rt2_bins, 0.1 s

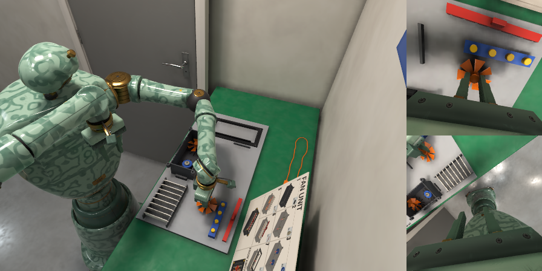R 313 30 293, 0 1 -100, -4 -100 -1, 40. L 553 202 43, 0 0 -100, 32 -95 0, 21. Camera 887 -198 918, -46 53 -71, 76 65 -1

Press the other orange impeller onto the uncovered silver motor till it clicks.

0 128 128 128 128 128 128 163 124 130 140 128 128 129 254
